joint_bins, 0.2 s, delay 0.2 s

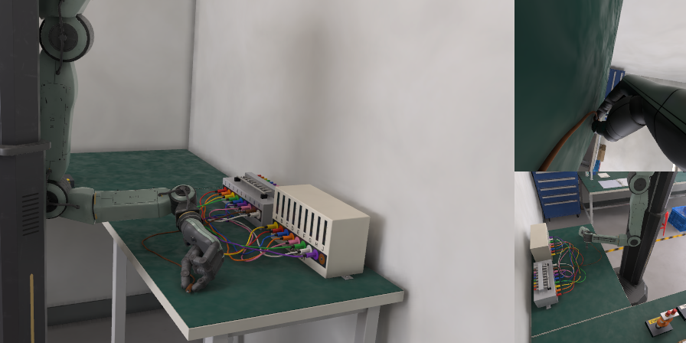R joints 47 -11 107 -66 -81 12, 135 -386 14, -82 -22 -53, 23 -97 5, 0, tips 19 44 148, 22 71 151, 8 53 87, -13 48 77. Torso joints 639. Base. Camera -918 -1265 663, 80 54 -26, 58 -81 8

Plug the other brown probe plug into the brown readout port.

123 131 139 131 130 114 0 127 123 130 127 133 130 128 128 126 128 128 127 128 128 128 128
